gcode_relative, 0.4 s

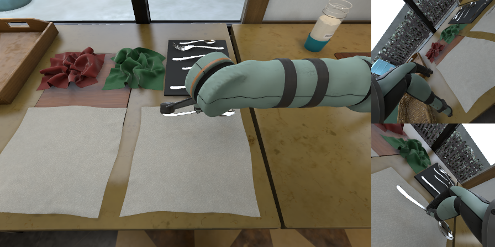R 550 -30 60, 1 0 -100, 100 1 1, 0, tips 12 37 103, 17 42 104, 4 45 104. L 345 442 186, 0 0 -100, -100 0 0, 81, tips 13 10 103, 18 -89 104, 3 -89 105. Base. Head 0 35. Camera 258 1 422, 56 0 -83, 0 -100 0

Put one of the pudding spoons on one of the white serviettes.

T1 G91 G1 X-50.1 Y8.0 Z-4.9 A0.0 B0.0 C0.0 S0.1
